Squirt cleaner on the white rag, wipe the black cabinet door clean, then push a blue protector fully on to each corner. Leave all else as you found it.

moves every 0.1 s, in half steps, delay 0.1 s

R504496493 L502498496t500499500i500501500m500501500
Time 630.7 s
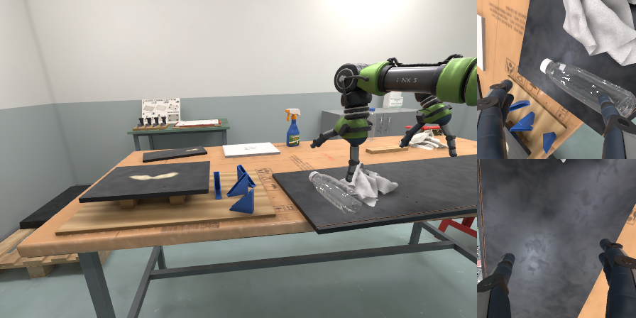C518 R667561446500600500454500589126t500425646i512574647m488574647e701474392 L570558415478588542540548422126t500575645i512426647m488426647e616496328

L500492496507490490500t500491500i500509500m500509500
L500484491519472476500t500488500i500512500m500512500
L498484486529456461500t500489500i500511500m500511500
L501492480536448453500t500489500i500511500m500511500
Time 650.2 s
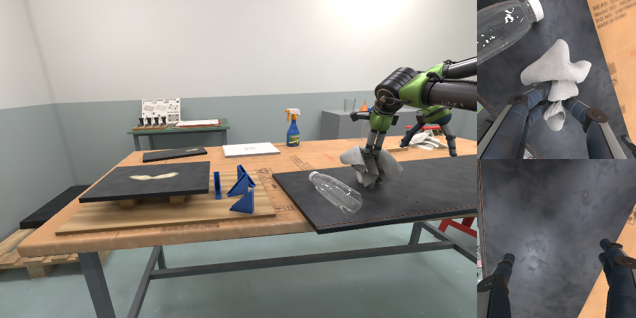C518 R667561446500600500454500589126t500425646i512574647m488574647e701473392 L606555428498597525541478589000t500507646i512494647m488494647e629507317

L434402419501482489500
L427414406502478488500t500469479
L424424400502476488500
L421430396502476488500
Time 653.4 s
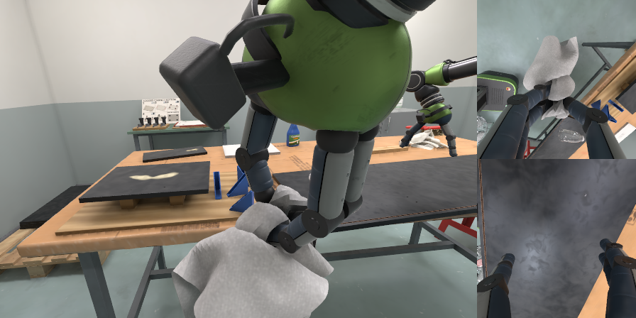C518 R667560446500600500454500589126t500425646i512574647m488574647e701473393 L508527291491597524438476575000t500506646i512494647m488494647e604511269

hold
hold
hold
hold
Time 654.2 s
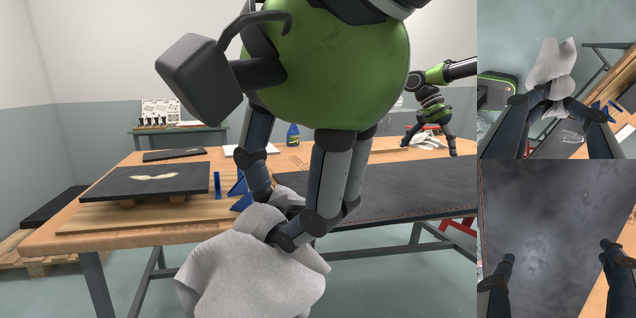C518 R667560446500600500454500589126t500425646i512574647m488574647e701473393 L507527292490597524438476575000t500506646i512494647m488494647e604511269

B512526481
B515533476
L495502497 B519539472
B522545468
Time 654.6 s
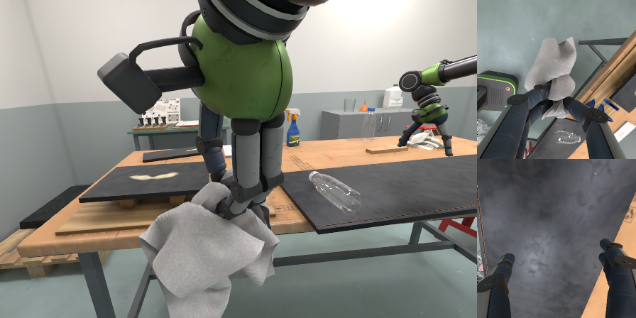C518 R664560448500600500460500592126t500425646i512574647m488574647e695473392 L495527304492597524443476578000t500506646i512494647m488494647e592511274

B524550464
B526554460
B529557457
B531560455
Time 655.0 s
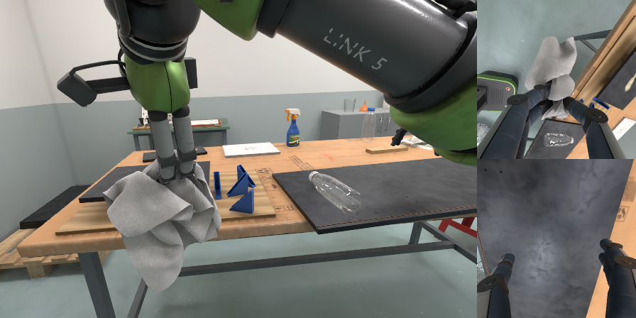C518 R659560451500600500470500595126t500425646i512574647m488574647e684473392 L475527325494597525452476584000t500506646i512494647m488494647e569511286

B531562454
B531564453
B532564453
B532563453
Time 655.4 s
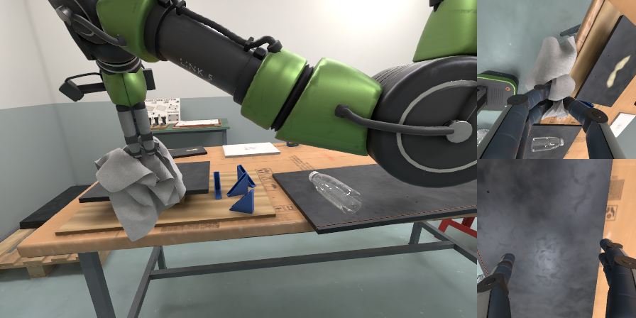C518 R653560456500600500483500599126t500425646i512574647m488574647e671473394 L454527356498597525463476590000t500506646i512494647m488494647e542511304

B531561454
B529559456
B527556459
B525552462
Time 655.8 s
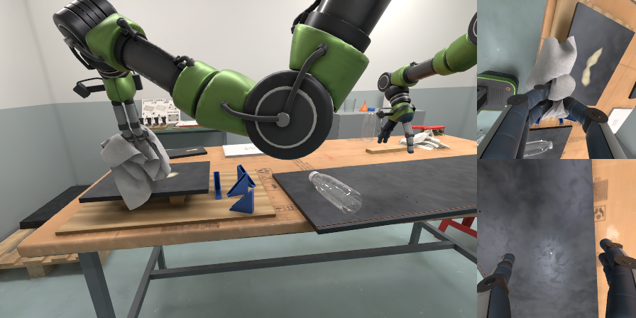C518 R648561461500600500496500600126t500425646i512574647m488574647e657473398 L438528389501597525475476594000t500506646i512494647m488494647e518511325

B523547465
B521542469
B517536474
B514529479
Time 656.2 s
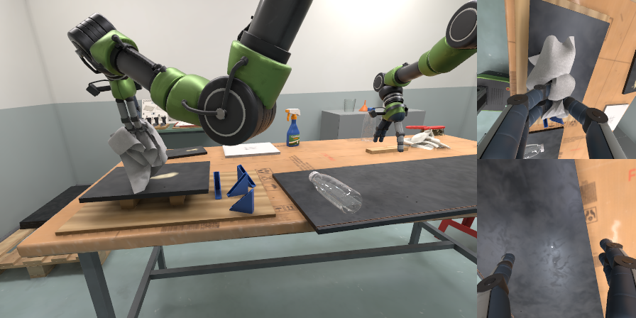C518 R644560466500600500506500600126t500425646i512574647m488574647e648473402 L428528414504597525485476596000t500506646i512494647m488494647e502511344

B510522484
B507515489
B503507494
hold
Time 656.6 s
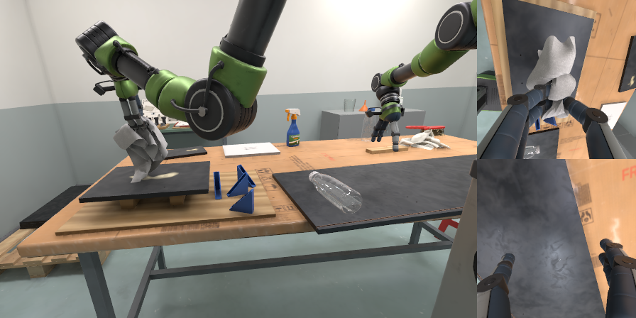C518 R643561468500600500510500599126t500425646i512574647m488574647e643473404 L425528426505597525489476596000t500506646i512494647m488494647e494511354

hold
hold
hold
hold
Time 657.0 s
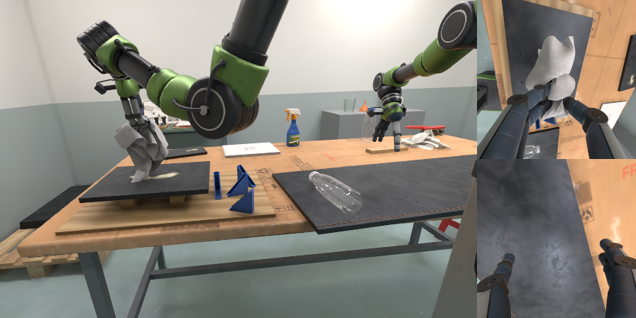C518 R644560467500600500511500599126t500425646i512574647m488574647e643473404 L426527425505597525489476596000t500506646i512494647m488494647e494511354

hold
hold
hold
hold
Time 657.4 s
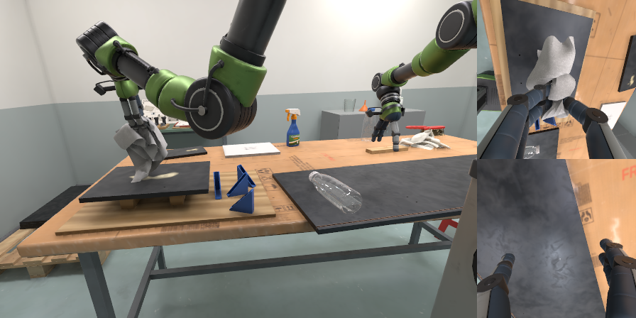C518 R643560467500600500511500599126t500425646i512574647m488574647e643473404 L425527426505597525489476596000t500506646i512494647m488494647e494511354

hold
hold
hold
hold
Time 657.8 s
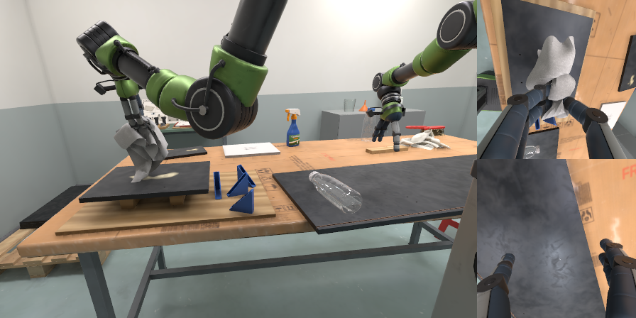C518 R644561467500600500511500599126t500425646i512574647m488574647e643473404 L426527426505597525489476596000t500506646i512494647m488494647e494511354

hold
hold
L539522511501500503500
L575548525500500504500
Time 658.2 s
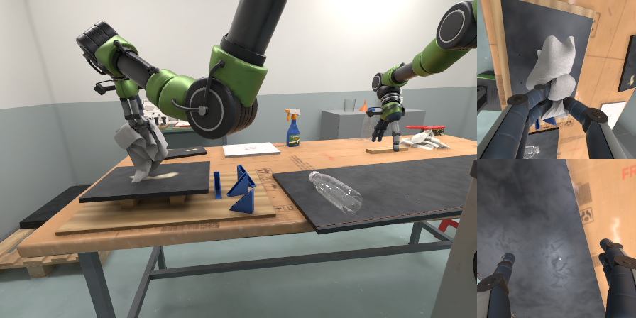C518 R644560467500600500511500599126t500425646i512574647m488574647e643473404 L425527426505597525489476596000t500506646i512494647m488494647e494511354

L605568536499500506500
L616574542498500508500
L618576541500500509500
L614580536500502509500
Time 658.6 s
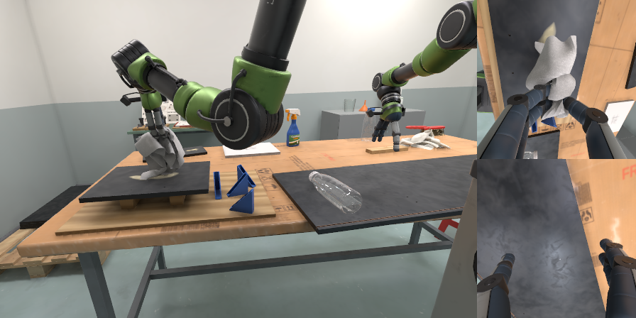C518 R644561467500600500511500599126t500425646i512574647m488574647e643473404 L441538432501597524490476597000t500506646i512494647m488494647e505515352

L586590524
L555602515
L524612506501500503500
L501614498
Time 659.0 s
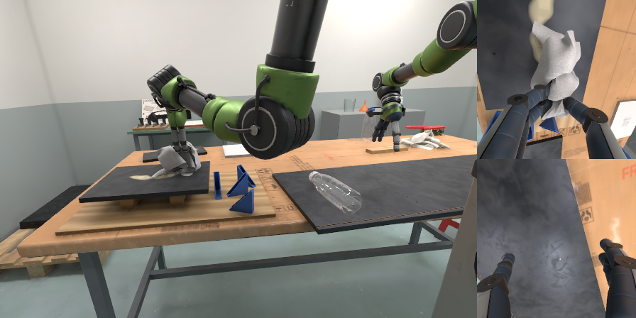C518 R644560467500600500511500599126t500425646i512574647m488574647e643473404 L454553436498597524491476597000t500506646i512494647m488494647e516518347

L468594492
L438568488
L411536485
L394516483
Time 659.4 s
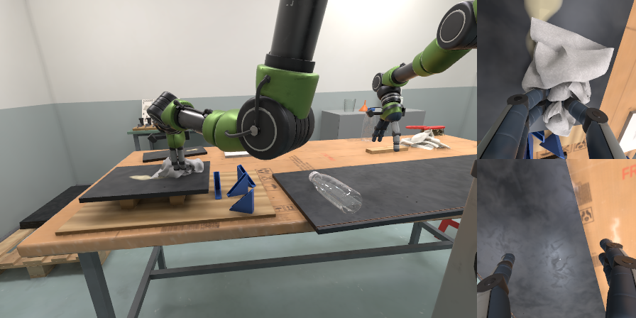C518 R644561467500600500511500599126t500425646i512574647m488574647e643473404 L448567436498597524491476597000t500506646i512494647m488494647e516518346

L386506481
L381504481
L380504480t500469480
L380504480
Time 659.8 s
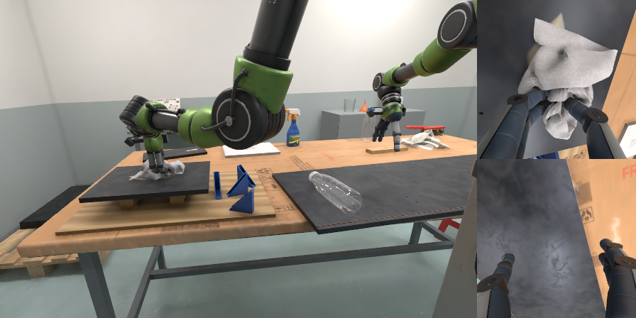C518 R644560467500600500511500599126t500425646i512574647m488574647e643473404 L430568433498597525491475597000t500506646i512494647m488495646e505515352

L380504480
L383504478
L392504469
L412504457
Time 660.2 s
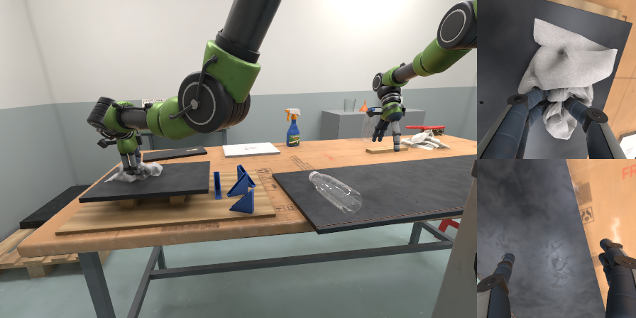C518 R644560467500600500511500599126t500425646i512574647m488574647e643473404 L411568431498597525491475597000t500506646i512494647m488494647e490509357

L468504454
L527504460
L579504478
L609504493
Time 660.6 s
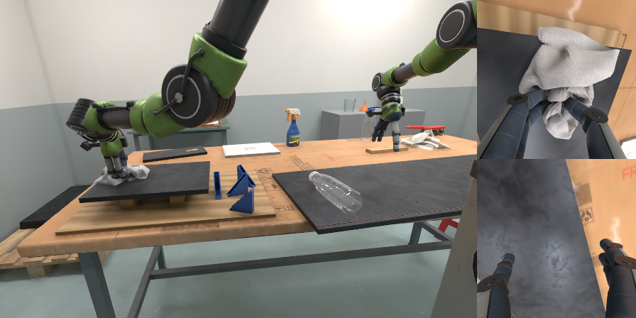C518 R643560467500600500511500599126t500425646i512574647m488574647e643473404 L406568425498597525491475596000t500506646i512494647m488494647e484506356

L623504505
L627504512
L626504513
L626504513
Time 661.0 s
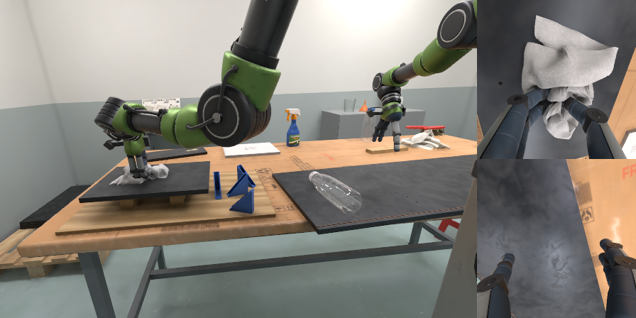C518 R644561467500600500511500599126t500425646i512574647m488574647e643473404 L424568425497597524491475597000t500506646i512494647m488494647e499514351

L626504513
L626502513
L620490512
L610472510
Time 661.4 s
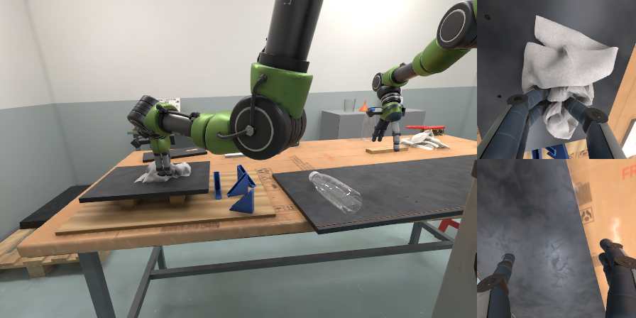C518 R644560467500600500511500599126t500425646i512574647m488574647e643473404 L443568428497597524491476597000t500506646i512494647m488494647e513518346

L584438507
L557404503
L546382499
L548374498
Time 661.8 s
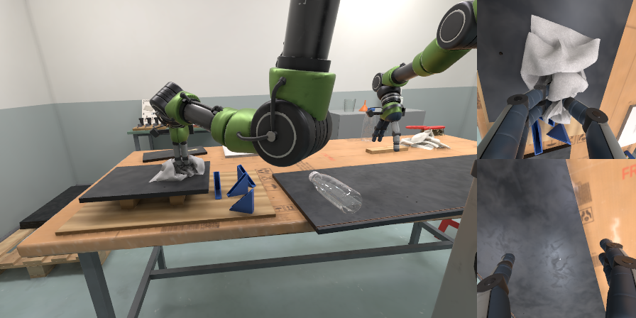C518 R644561467500600500511500599126t500425646i512574647m488574647e643473404 L455558430497597524491476597000t500506646i512494647m488494647e522520341

L567378496
L585384497
L603398497
L616412497
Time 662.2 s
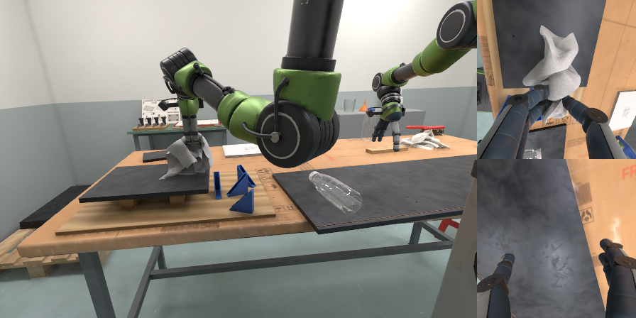C518 R644560467500600500511500599126t500425646i512574647m488574647e643473404 L466539430497597524491476597000t500506646i512494647m488494647e524520340

L628438496
L637460496
L644480496
L639490497
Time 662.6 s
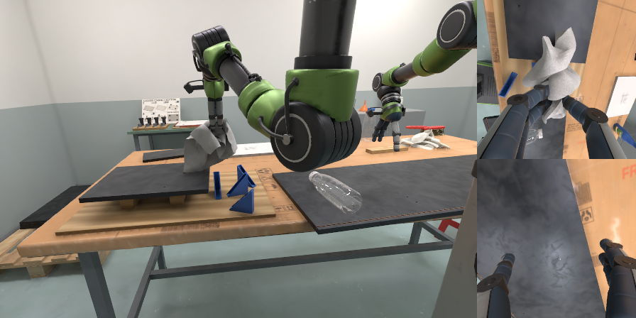C518 R644560467500600500511500599126t500425646i512574647m488574647e643473404 L486530430497597524491476597000t500506646i512494647m488494647e529520335

L601496496
L558498496
hold
hold
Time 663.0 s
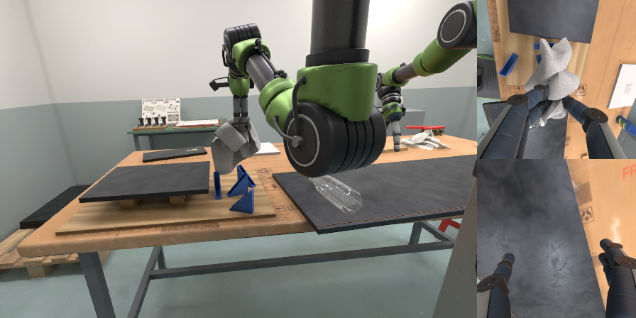C518 R644561467500600500511500599126t500425646i512574647m488574647e643473404 L501529429497597524491476597000t500506646i512494647m488494647e532520328

hold
hold
L499498497
hold
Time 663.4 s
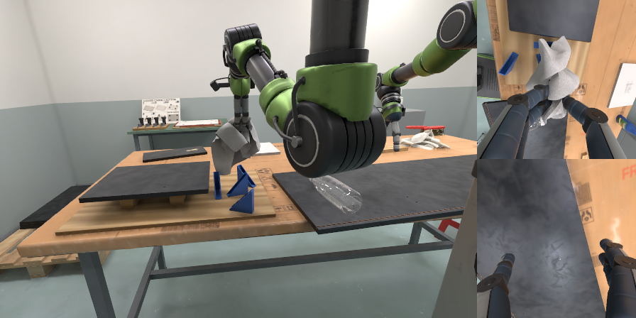C518 R644560467500600500511500599126t500425646i512574647m488574647e643473404 L502529429498597524491476597000t500506646i512494647m488494647e532520328

hold
hold
hold
hold
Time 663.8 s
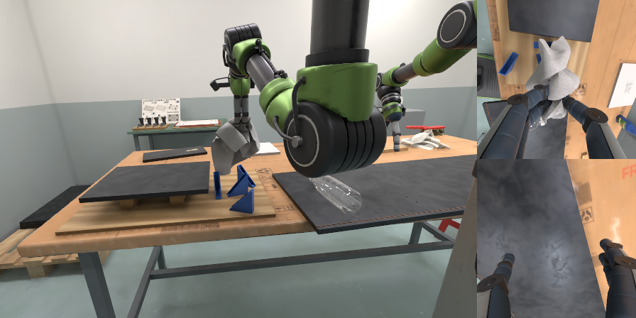C518 R644560467500600500511500599126t500425646i512574647m488574647e643473404 L502529429498597524491476597000t500506646i512494647m488494647e532520328

hold
hold
hold
hold
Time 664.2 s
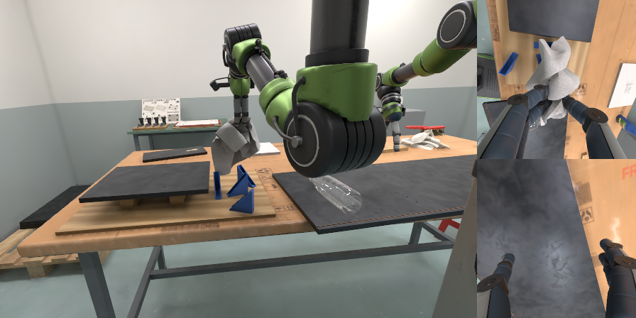C518 R644561467500600500511500599126t500425646i512574647m488574647e643473404 L502529429498597524491476597000t500506646i512494647m488494647e532520328

hold
hold
hold
L541504517499516502500
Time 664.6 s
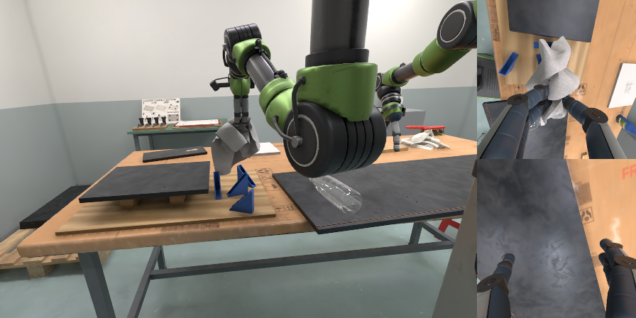C518 R644561467500600500511500599126t500425646i512574647m488574647e643473404 L502529429498597524491476597000t500506646i512494647m488494647e532520328

L584510534498534504500
L619516548500548504500
L631518552500552504500
L635520552500554504500
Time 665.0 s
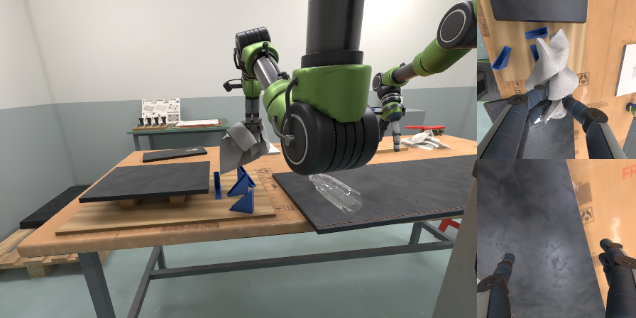C518 R644560467500600500511500599126t500425646i512574647m488574647e643473404 L514531435500597524508477597000t500506646i512494647m488494647e531520329

L636518550500554504500
L638518547500554504500
L639518545502554505500
L640518543502554505500
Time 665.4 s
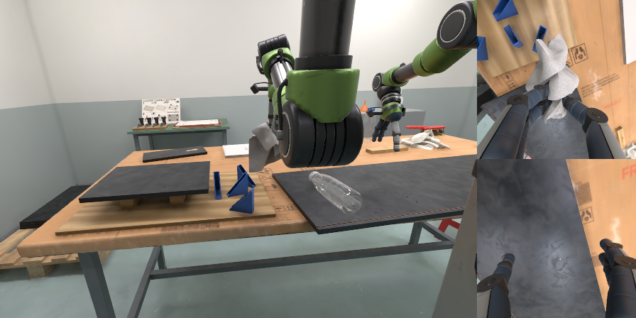C518 R644561467500600500511500599126t500425646i512574647m488574647e643473404 L535534443503597522537478590000t500506646i512494647m488494647e529520335

L641518541502554505500
L643518538500554504500
L643520533499552506500
L644522523499554506500
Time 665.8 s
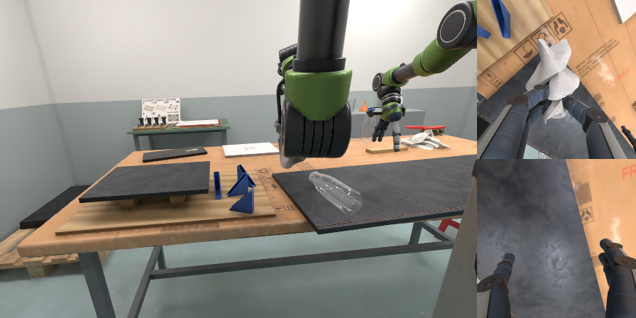C518 R644561467500600500511500599126t500425646i512574647m488574647e643473404 L557537450506598521562480576000t500506646i512494647m488494647e531520344

L643526511496554507500
L639532488495556506500
L632540467491556509500
L621548441488556510500
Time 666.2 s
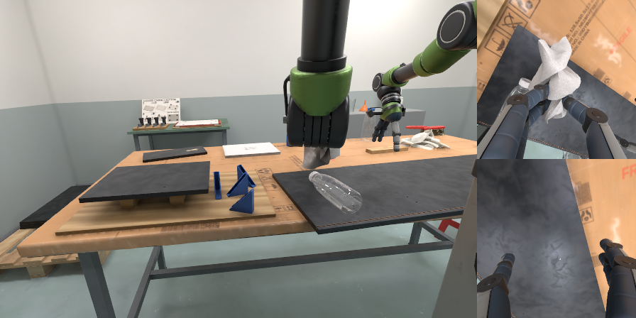C518 R644561467500600500511500599126t500425646i512574647m488574647e643473404 L580542452507598517582485555000t500506646i512494647m488494647e536518354

L609554424486554511500
L600556412483554511500
L591560407483552511500
L575572415484546510500
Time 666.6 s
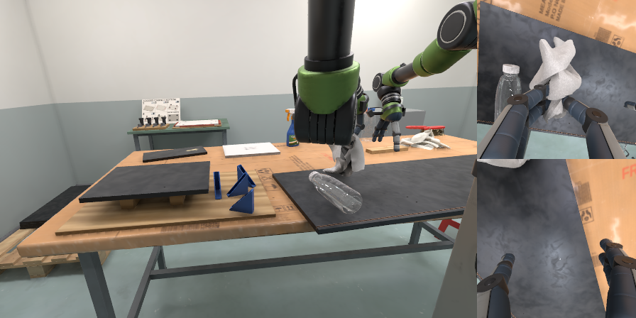C518 R644561467500600500511500599126t500425646i512574647m488574647e643473404 L598551440504600508596494528000t500506646i512494647m488494647e540517356

L558586431486536509500
L535602455
L517610475496512503500
L506616489
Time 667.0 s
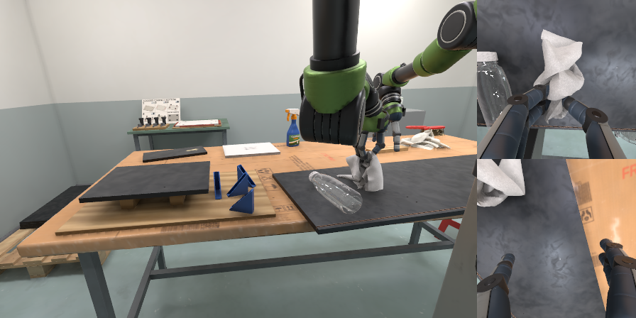C518 R644561467500600500511500599126t500425646i512574647m488574647e643473404 L607565430500600500599500510000t500506646i512494647m488494647e543517355

L500612496
L497582496
hold
hold
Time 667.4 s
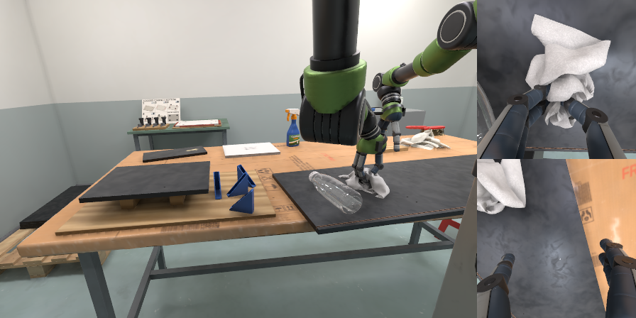C518 R644561467500600500511500599126t500425646i512574647m488574647e643473404 L607581430500600500600501509000t500506646i512494647m488494647e543517355

hold
L498500499
L498500499
hold
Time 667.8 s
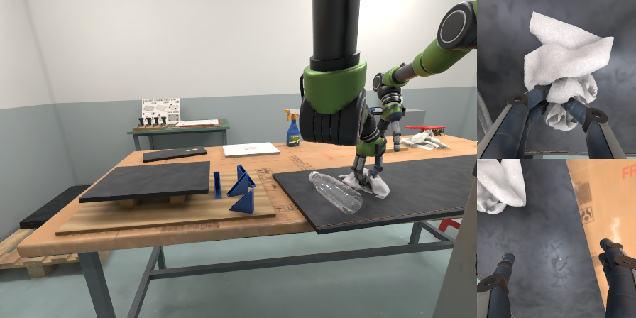C518 R644561467500600500511500599126t500425646i512574647m488574647e643473404 L607582429500600500600500509000t500506646i512494647m488494647e543517355

hold
hold
hold
Lt500478486i500516491m500516491
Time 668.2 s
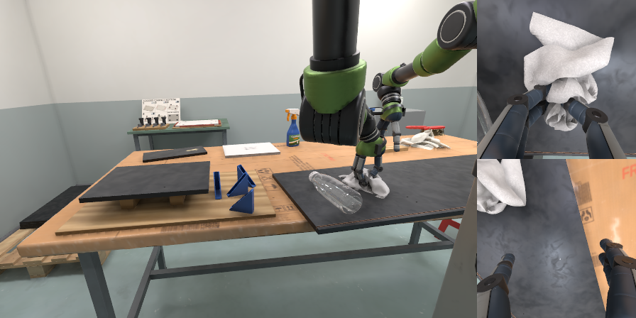C518 R644561467500600500511500599126t500425646i512574647m488574647e643473404 L607582430500600500600500509000t500506646i512494647m488494647e543517355

Lt500501496i500497497m500496498
Lt500521500i500480500m500479500
Lt500526501i500476501m500476501
Lt500523502i500479501m500479501
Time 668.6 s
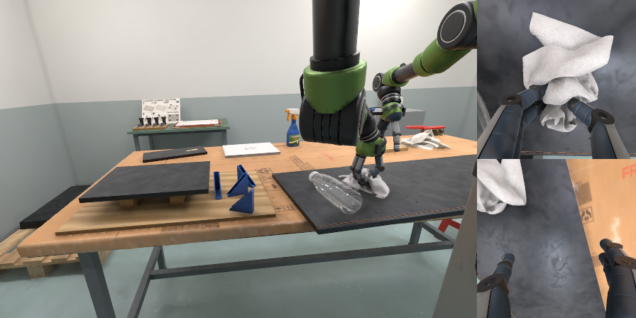C518 R644561467500600500511500599126t500425646i512574647m488574647e643473404 L607582430500600500600500509015t500516645i512484646m488484646e543517355

Lt500510500i500490500m500491500
Li500497500
L499496497
L499472497
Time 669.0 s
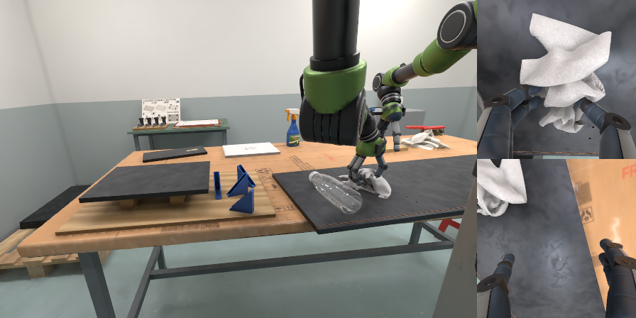C518 R644561467500600500511500599126t500425646i512574647m488574647e643473404 L607582430500600500600500509045t500532645i512469647m488470646e543517355

L499438497
L496410498
L491396500498498499500t500499500
L463406510494492499500
